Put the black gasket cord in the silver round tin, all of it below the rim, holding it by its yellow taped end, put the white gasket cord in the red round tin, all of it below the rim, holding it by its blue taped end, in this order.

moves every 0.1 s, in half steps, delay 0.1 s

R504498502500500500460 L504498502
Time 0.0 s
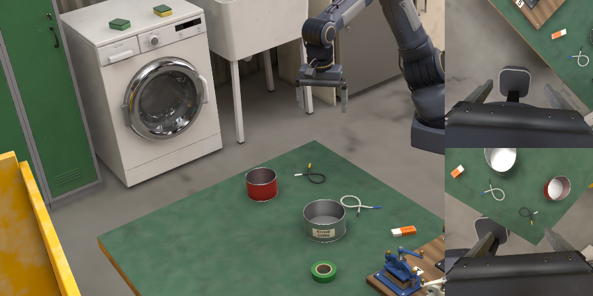C531 R544733670500600500406500535110e598660725 L637733623500600500406500534110e706663659

R501510507500500500460
R496528514500498500460
R490550526500496500460
R485568537500496500460
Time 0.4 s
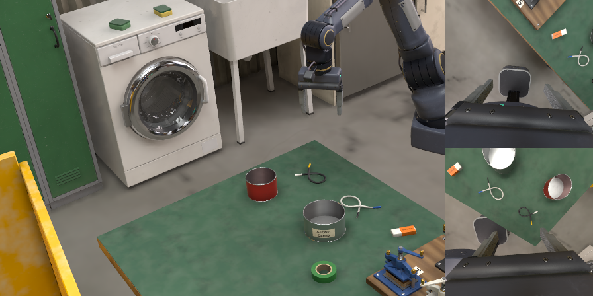C531 R542738673500600500406500533076e597660725 L637733623500600500406500535110e706663659

R482578545499496502460
R479578546499496502462
R482580545500496500500
R482582545500496500500 L502500501
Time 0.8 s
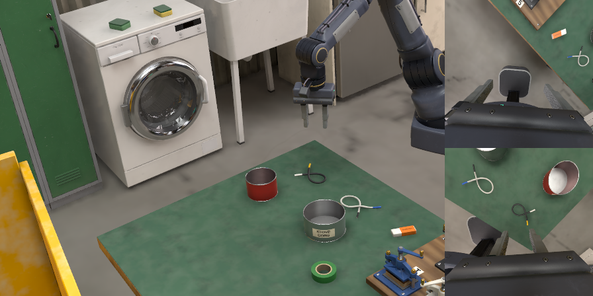C531 R539753681500600500405500531037e596661724 L637733623500600500406500535110e706663659

R484582541500494500500
R485584537
R489578530499496502500
R493568521499496502500
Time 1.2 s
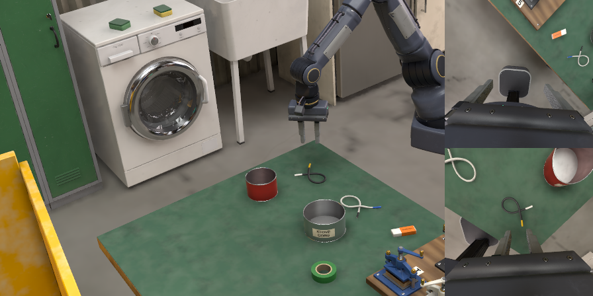C531 R535771688501600500404501528032e590664720 L637733623500600500406500535110e706663659

R495556515 L504498502
R499542508500498500500
R500524504
hold
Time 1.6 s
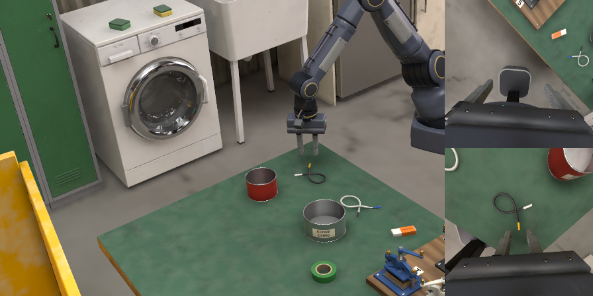C531 R534782691501600500403501526032e585668716 L637733623500600500406500535110e706663659

R502500501
hold
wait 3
R505496502
hold
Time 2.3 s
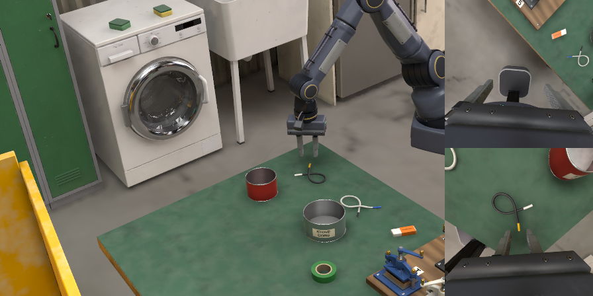C531 R534782691500600500403500526032e584668715 L637733623500600500406500535110e706663659

R504496502
hold
hold
R500522500
R500546500499502502500
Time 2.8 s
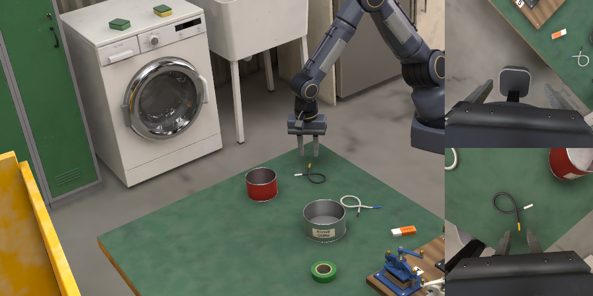C531 R534783691500600500403500526032e584669715 L637733623500600500406500535110e706663659

R500552500
R503538499
R504526502
R504516502
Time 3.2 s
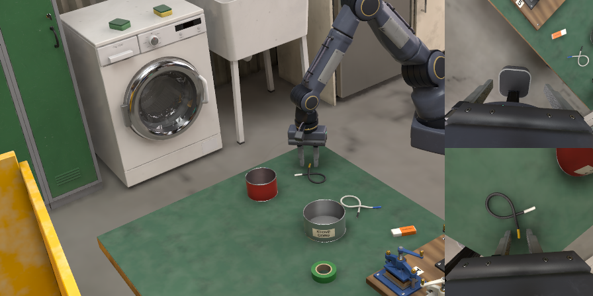C531 R534792691500600500404500527032e580672711 L637733623500600500406500535110e706663659

R502508501
hold
hold
R502502501500500500468
R502500501
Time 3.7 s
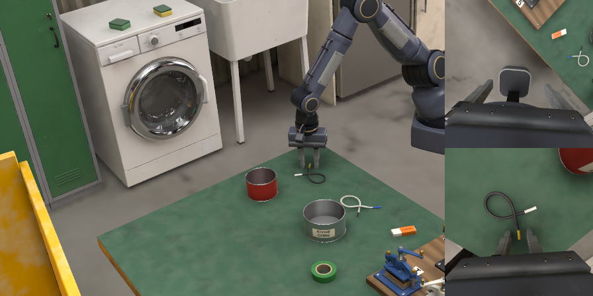C531 R534793691500600500404500527032e579673711 L637733623500600500406500535110e706663659

hold
hold
hold
R503500499
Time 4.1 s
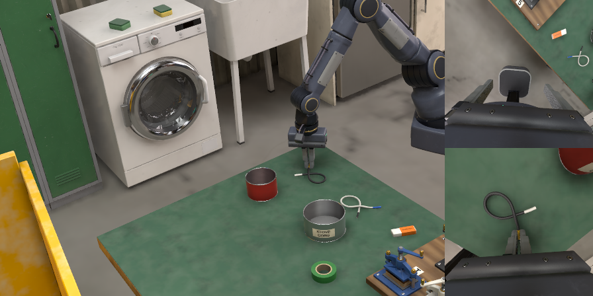C531 R534793691500600500404500527005e579673711 L637733623500600500406500535110e706663659

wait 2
R503488499500498500500
R503476497499496502500
R502458496499494502500
R502446496497492501500
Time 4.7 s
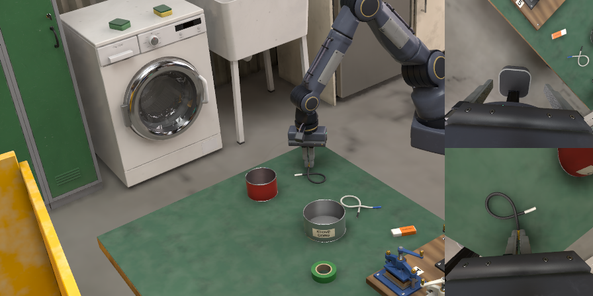C531 R534790690499600500403500525005e581671712 L637733623500600500406500535110e706663659

R499430493497490503500
R500420491497488503500
R501404487496484505500
R503396484496482505500
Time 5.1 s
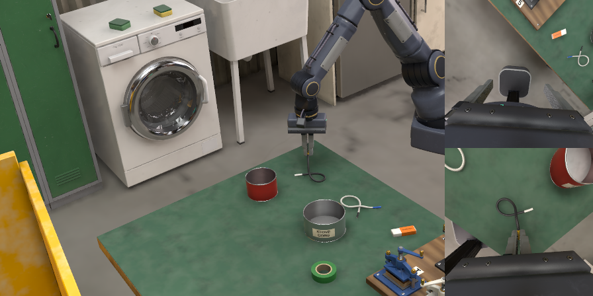C531 R533778689498600498402498519005e586666718 L637733623500600500406500535110e706663659

R501398483496482505500
R502406481496482505500
R502416481496484505500
R503422479497486503500
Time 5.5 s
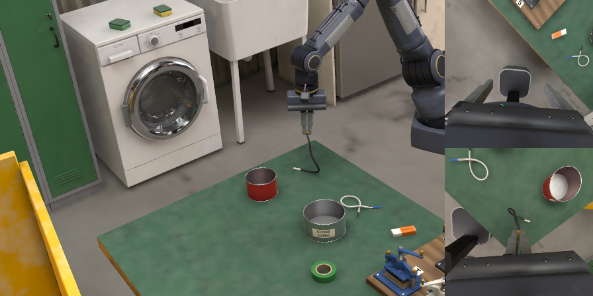C531 R533755685495600494400495504005e596661728 L637733623500600500406500535110e706663659

R502430481498488504500
R502440481498488504500
R504446477498488504500
R503450473497490503500
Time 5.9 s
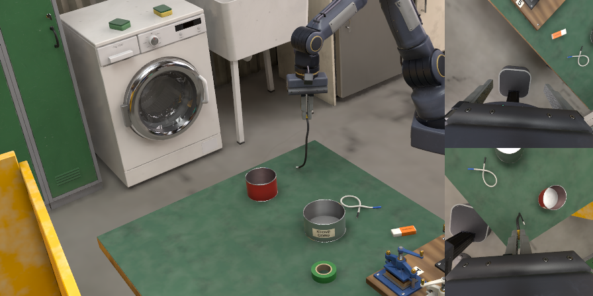C531 R533742681493599492400492495005e598660730 L637733623500600500406500535110e706663659

R502452466498490504500
R504448458498488505500
R504448447498486505500
R504446438496484505500
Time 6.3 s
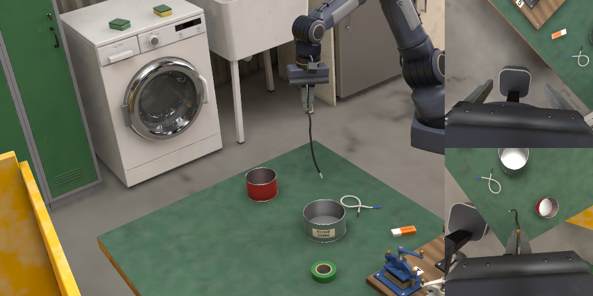C531 R533733674491599490401490489005e598660729 L637733623500600500406500535110e706663659

R505448426496482505500
R505450417497482507500
R506454404496480509500
R504462399496480509500
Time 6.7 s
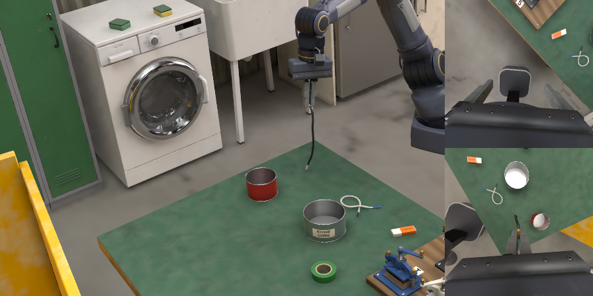C531 R533721657488598486404485475005e594662720 L637733623500600500406500535110e706663659

R505472397496480509500
R504478394496480509500
R505484401497480507500
R504488414497484507500
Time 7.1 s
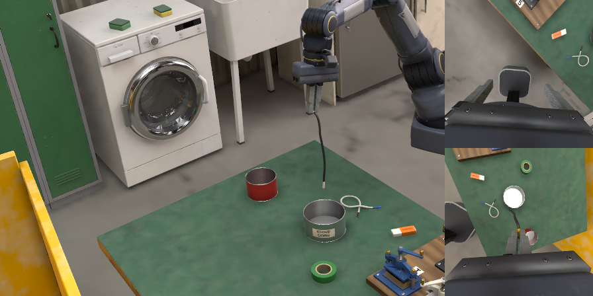C531 R534716637485597482409480464005e591665709 L637733623500600500406500535110e706663659

R503492429497488507500
R504494443498490505500
R505496456498492504500
R503498469498494504500
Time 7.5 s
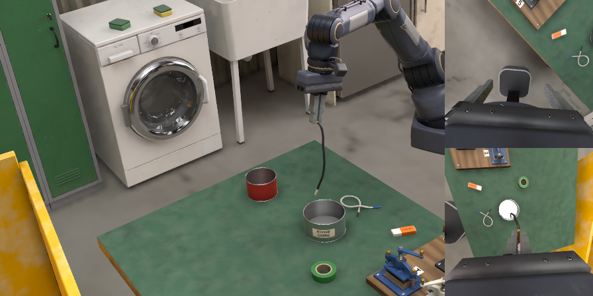C531 R533715622483596480414475455005e589671697 L637733623500600500406500535110e706663659

R503498484
R502498495499498502500
hold
hold
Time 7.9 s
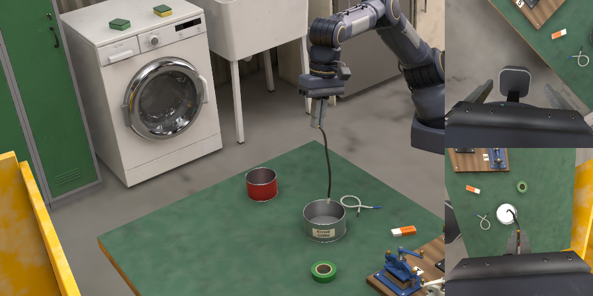C531 R534715617482596479416474453005e589673693 L637733623500600500406500535110e706663659

hold
hold
hold
hold
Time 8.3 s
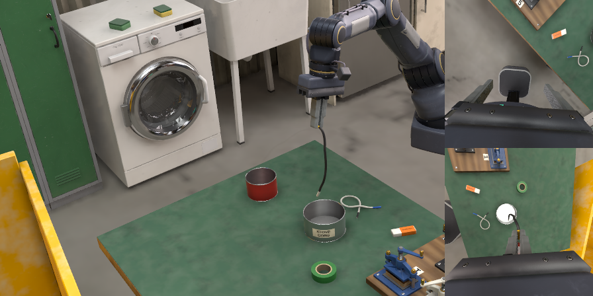C531 R533715617482596479416474453005e589673693 L637733623500600500406500535110e706663659

hold
hold
hold
hold
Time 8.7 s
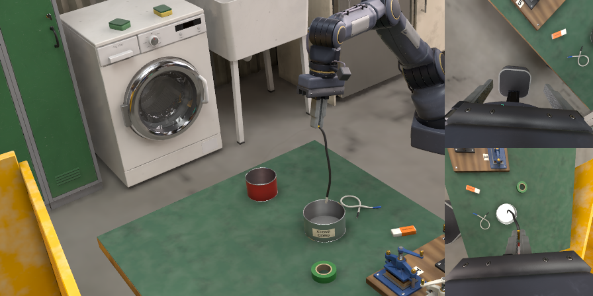C531 R533715617482596479416474453005e589673693 L637733623500600500406500535110e706663659

hold
hold
hold
hold
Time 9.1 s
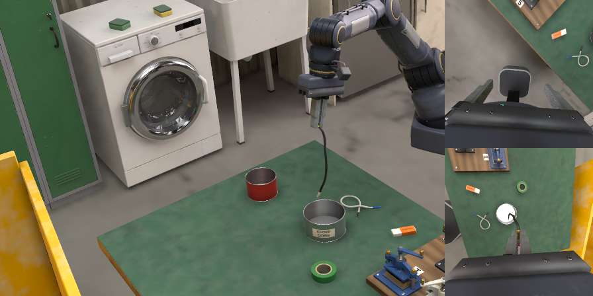C531 R533715617482596479416474453005e589673693 L637733623500600500406500535110e706663659

hold
hold
hold
hold
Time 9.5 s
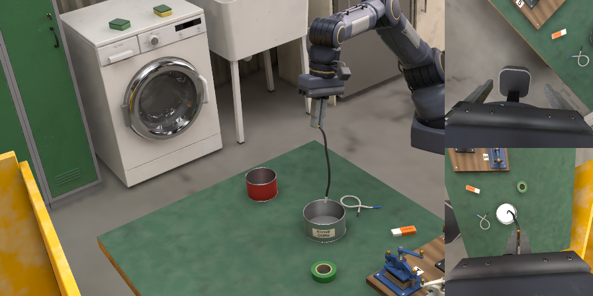C531 R533715617482596479416474453005e589673693 L637733623500600500406500535110e706663659

hold
hold
hold
hold
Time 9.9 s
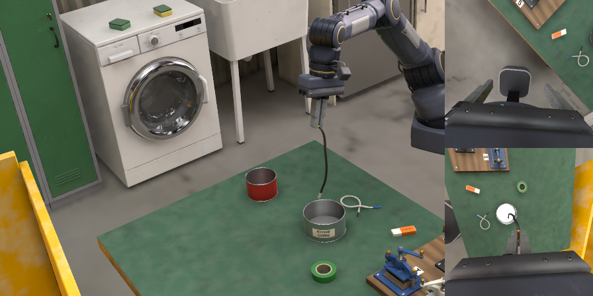C531 R533715617482596479416474453005e589673693 L637733623500600500406500535110e706663659

hold
hold
hold
hold
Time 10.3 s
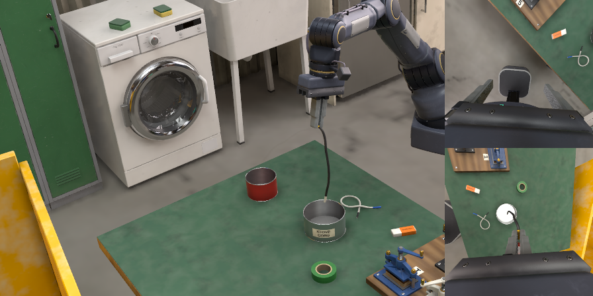C531 R533715617482596479416474453005e589673693 L637733623500600500406500535110e706663659

hold
hold
hold
hold
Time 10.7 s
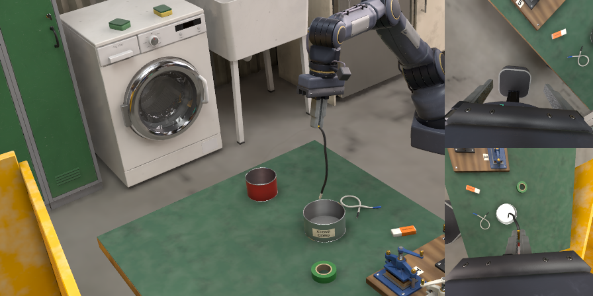C531 R533715617482596479416474453005e589673693 L637733623500600500406500535110e706663659

hold
hold
hold
hold
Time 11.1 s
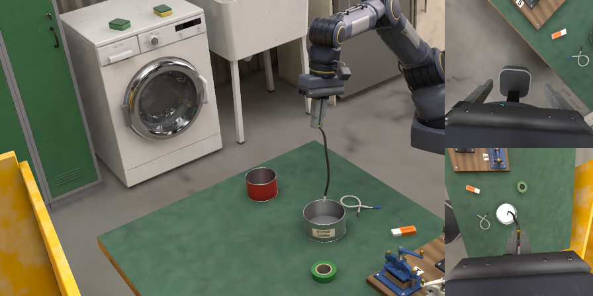C531 R533715617482596479416474453005e589673693 L637733623500600500406500535110e706663659

hold
hold
hold
hold
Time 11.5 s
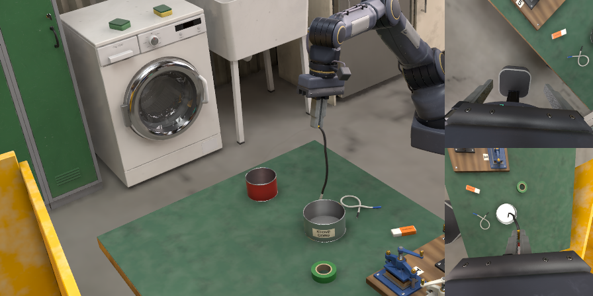C531 R533715617482596479416474453005e589673693 L637733623500600500406500535110e706663659

hold
hold
hold
hold
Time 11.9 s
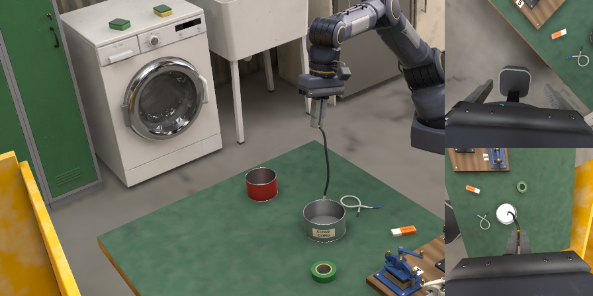C531 R533715617482596479416474453005e589673693 L637733623500600500406500535110e706663659

hold
hold
hold
hold
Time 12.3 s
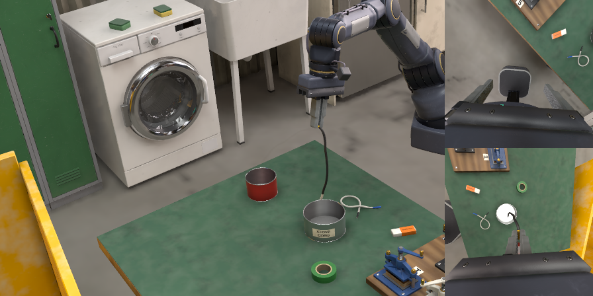C531 R533715617482596479416474453005e589673693 L637733623500600500406500535110e706663659

hold
R504518502503500499500
R504544500503500497500
R500572500504500495500
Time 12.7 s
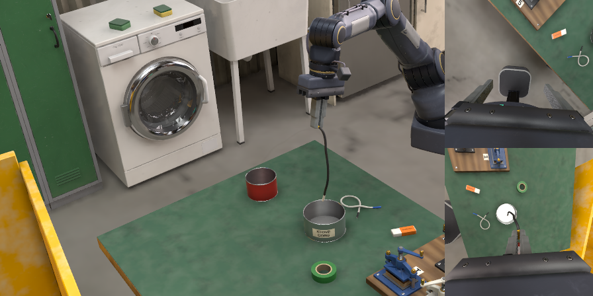C531 R534717617482596480416475453005e588674693 L637733623500600500406500535110e706663659

R496588505504500495500
R495596506506500496500
R497598507506500496500
R500596504506500496500
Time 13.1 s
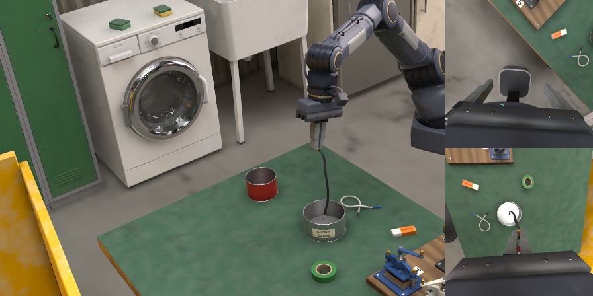C531 R533733617485597483415479452005e586675692 L637733623500600500406500535110e706663659

R503596503504502495500
R505592502505508494500
R506590505503522493500
R512584503500554489500e501522468
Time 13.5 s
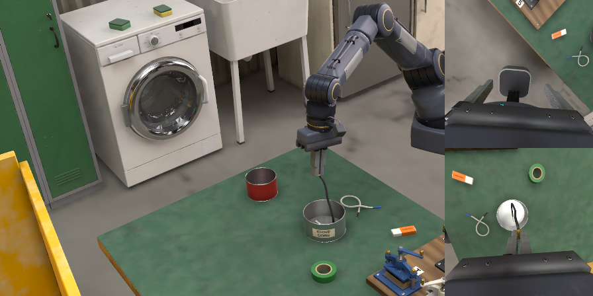C531 R533756618490599488412485455005e582681688 L637733623500600500406500535110e706663659

R518574499497584488500e510520463
R523570484495600487500e512530453
R519572471495604487500e512544444
R513572462494606489500e510554439
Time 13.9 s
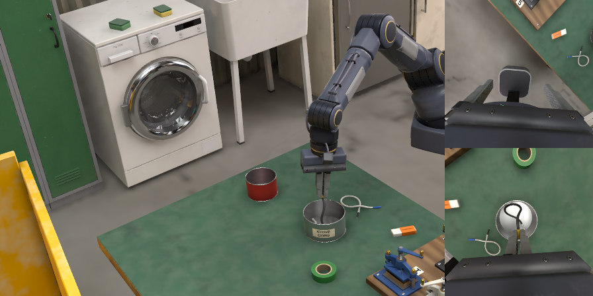C531 R535770617492599491400492503005e584684682 L637733623500600500406500535110e706663659

R506570463493604490500e507556442
R503562473493594490500
R500552489494586493500
R496530514494590493500
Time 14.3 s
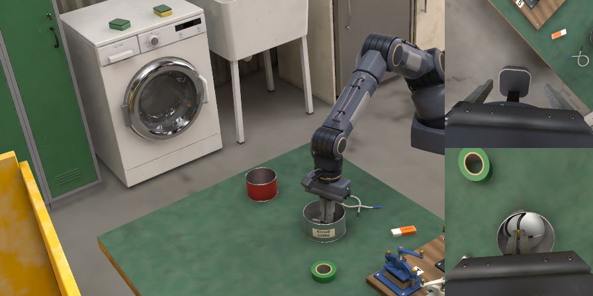C531 R536785610494599492427501568005e586695670 L637733623500600500406500535110e706663659

R494512532493602492500
R493500541491610491500
R493498539493604492500
R496498524495568496500
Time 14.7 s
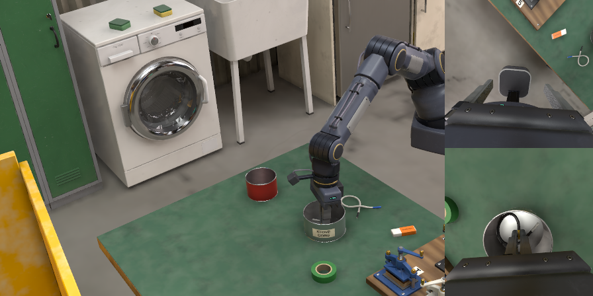C531 R535790615493599492498508600005e588694669 L637733623500600500406500535110e706663659

R500498511
R503498503
hold
R504498502500500500514
hold
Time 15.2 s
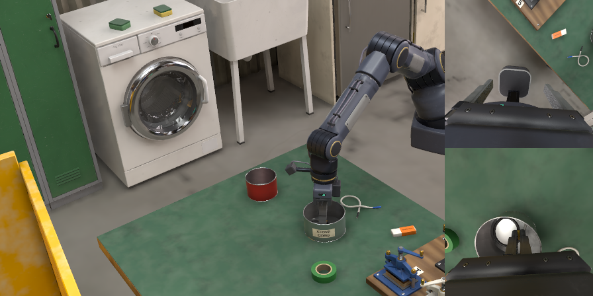C531 R534790618493599492519509598005e589693669 L637733623500600500406500535110e706663659

hold
hold
hold
hold
R502494501
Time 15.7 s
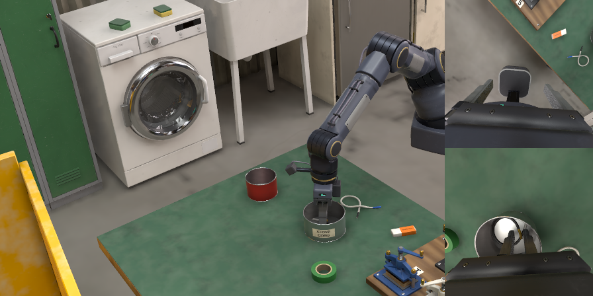C531 R534790618493599492519509598019e589693669 L637733623500600500406500535110e706663659

R503476503
R505452504
R507424508
R507408508
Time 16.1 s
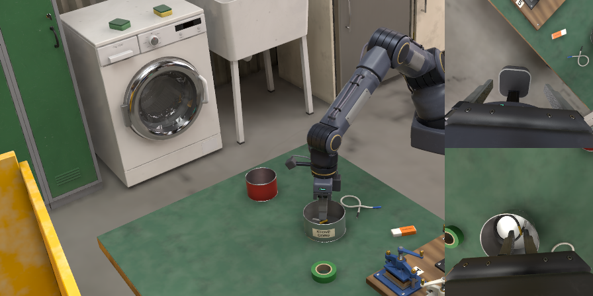C531 R535781618493599492519509598019e590689672 L637733623500600500406500535110e706663659

R507410508
R506426507
R505460504
hold
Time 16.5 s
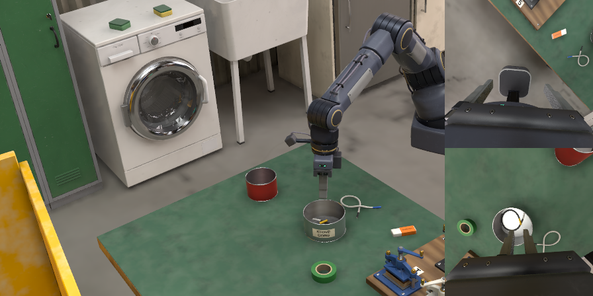C531 R536767619493599492519510598019e593682676 L637733623500600500406500535110e706663659

hold
R502498501
hold
R513498506501500498513
R532498512503498499500
R557498519503498499500
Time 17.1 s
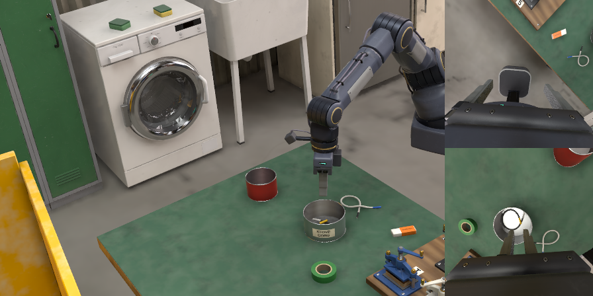C531 R537767620494600492519509598019e594681677 L637733623500600500406500535110e706663659

R578500526503498497500
R589504531506496496500
R592510530506496496500
R592520530506496496500
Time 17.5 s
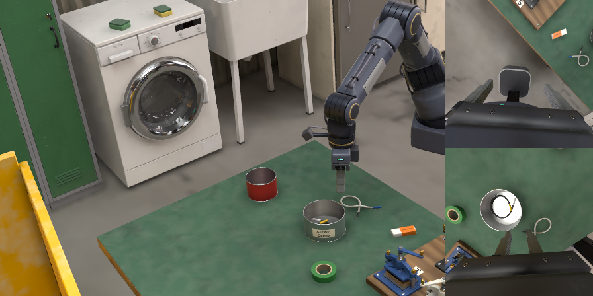C531 R550767624495600495517506598032e600675680 L637733623500600500406500535110e706663659

R585528530504498495500
R575538527504498495500
R560544523504496495500
R539544515
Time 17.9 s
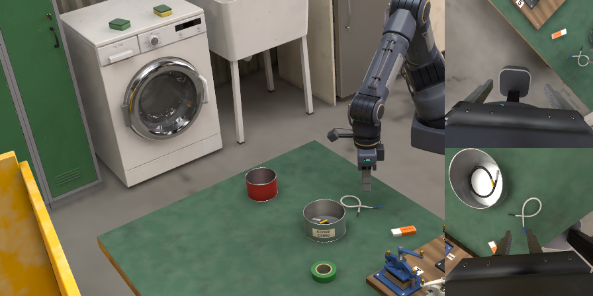C531 R568773630498600498515503599032e607670683 L637733623500600500406500535110e706663659

R525538509503498499500
R514526504503500499500
hold
hold
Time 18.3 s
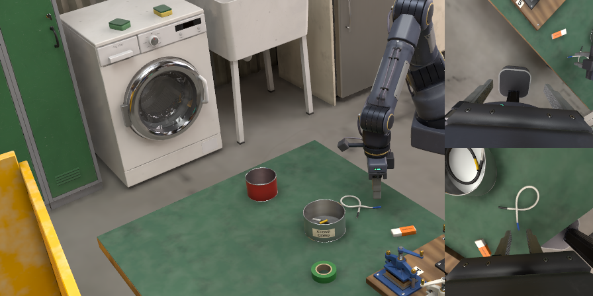C531 R574782631500600500514500599032e608672680 L637733623500600500406500535110e706663659

hold
hold
R500522500500494500500
R501544498500488500500
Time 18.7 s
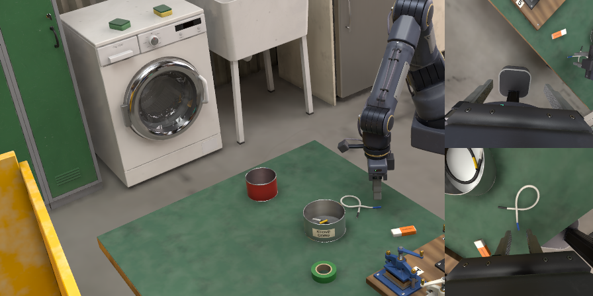C531 R573782631500600500513500599032e608672680 L637733623500600500406500535110e706663659

R500550500500490500500
R502538501
R501526503
R502516501
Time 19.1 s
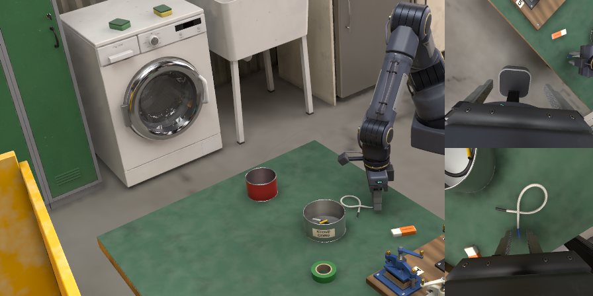C531 R573792631500600501508499600032e605676676 L637733623500600500406500535110e706663659

R502508501
hold
hold
R502498501500498500468
hold
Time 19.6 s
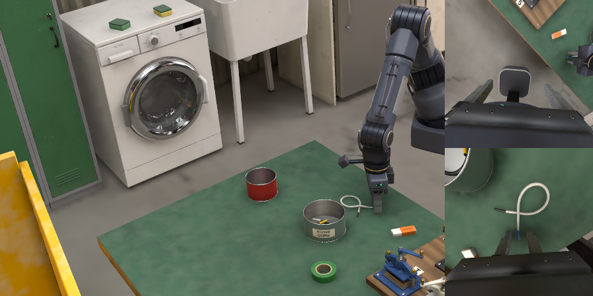C531 R573793631500600500508500600032e605677675 L637733623500600500406500535110e706663659

hold
hold
hold
hold
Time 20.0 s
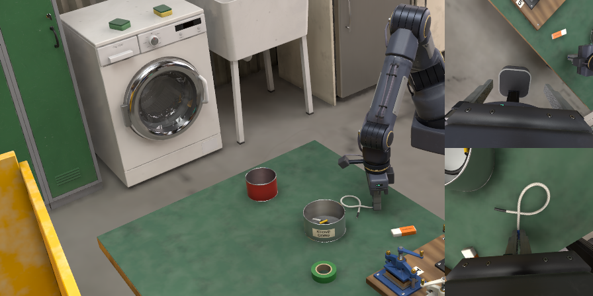C531 R573793631500600500507500600003e605677675 L637733623500600500406500535110e706663659

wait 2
R501488503
R499476502499502502500
R499460502
R497448503499504502500
